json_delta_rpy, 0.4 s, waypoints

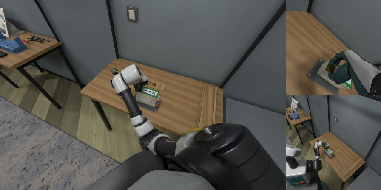R 491 -314 136, -1 0 -100, 58 -81 -1, 24, tips 15 27 124, 24 66 125, 6 65 124, -9 40 58, -22 40 52. Base. Head -34 49. Camera 77 -57 660, 52 -37 -77, -56 -83 1

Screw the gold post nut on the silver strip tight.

{"arm": {"position": {"x": 1.0, "y": -1.1, "z": -0.1}, "rotation": {"roll": 0.0, "pitch": -0.1, "yaw": 46.7}, "grip": 0.28, "thumb": {"thumb_x": 0.2, "thumb_y": -0.4, "thumb_z": 0.0}, "index": {"index_x": 0.0, "index_y": 1.7, "index_z": 0.0}, "middle": {"middle_x": -0.1, "middle_y": 3.0, "middle_z": 0.9}, "ring": {"ring_x": 0.0, "ring_y": 0.0, "ring_z": 2.0}, "little": {"little_x": 1.0, "little_y": -2.0, "little_z": 3.0}}, "base": {"forward": 0.1, "left": 0.1, "turn_left": 0.0}, "head": {"pan": 0.1, "tilt": 0.0}}
